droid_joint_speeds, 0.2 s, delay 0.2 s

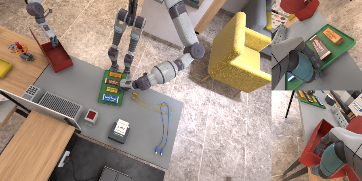R joints 47 88 -68 109 111 -31 -59, 471 -459 871, 4 -3 -100, 54 84 0, 31, tips 21 32 153, 30 84 154, 6 83 154. L joints 52 55 -61 98 91 -55 -57, 585 218 825, 2 0 -100, -12 99 -1, 4, tips 22 -45 153, 30 -69 155, 6 -69 154. Torso joints 546. Base. Camera 1127 294 1992, -44 1 -90, -35 92 18

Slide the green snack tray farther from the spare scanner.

[0.00, 0.00, 0.00, 0.00, 0.00, 0.00, 0.00, 0.74, 0.000, 0.000, 0.000, 0.000, 0.000, 0.000, 0.000, 0.000, 0.000, -0.04, 0.05, 0.00, 0.10, -0.03, 0.04, 0.04, 1.00, 0.003, -0.012, -0.008, 0.000, 0.015, -0.006, -0.003, -0.005, 0.000, 0.000, 0.000, 0.000, 0.00]
